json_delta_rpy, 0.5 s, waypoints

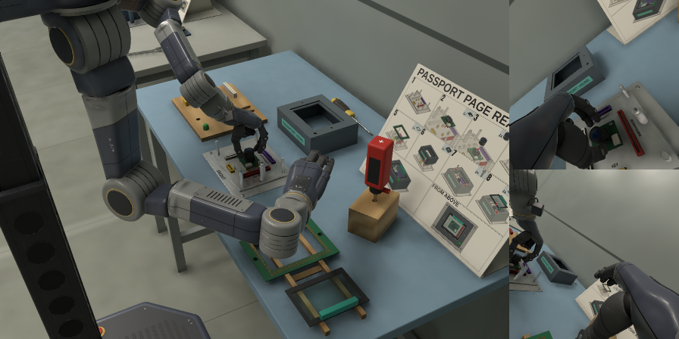R 422 -311 149, 48 47 -74, 53 52 67, 96, tips 15 -12 123, 21 106 124, 4 106 125, -13 107 122, -28 104 102. L 433 3 52, 0 -1 -100, -100 -8 0, 35, tips 15 -22 124, 24 -71 125, 6 -71 125, -10 -40 66, -21 -39 59. Base. Camera -20 -1079 845, 32 74 -59, 90 -43 -6

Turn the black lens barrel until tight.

{"right": {"position": {"x": 0.2, "y": -0.7, "z": -0.4}, "thumb": {"thumb_x": 0.0, "thumb_y": 0.1, "thumb_z": 0.0}}, "left": {"position": {"x": -1.1, "y": 1.1, "z": -1.6}, "rotation": {"roll": 0.7, "pitch": -0.1, "yaw": 61.6}, "thumb": {"thumb_x": 0.6, "thumb_y": -0.1, "thumb_z": 0.0}, "index": {"index_x": 0.0, "index_y": 0.4, "index_z": 0.0}, "middle": {"middle_x": 0.0, "middle_y": 0.5, "middle_z": -0.1}, "ring": {"ring_x": -0.1, "ring_y": 0.1, "ring_z": -0.5}, "little": {"little_x": 0.7, "little_y": 0.1, "little_z": -0.7}}, "base": {"forward": 0.1, "left": 0.0, "turn_left": 0.0}}
